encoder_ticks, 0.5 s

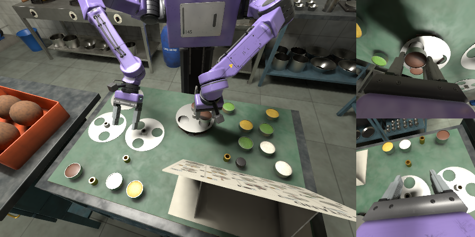R joints 135 43 22 114 35 51 90, 598 -317 114, 68 -21 -70, -27 -96 2, 72. L joints 106 0 55 60 -19 -93 -102, 541 -3 90, -21 -1 -98, 8 -100 0, 55. Torso joints 691. Camera 979 -84 613, -63 -4 -78, -1 100 -5
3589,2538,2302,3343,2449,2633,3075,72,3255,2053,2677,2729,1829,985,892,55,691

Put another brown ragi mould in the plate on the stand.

3492,2555,2289,3034,2728,2364,2819,72,3256,2054,2677,2729,1829,984,892,45,691
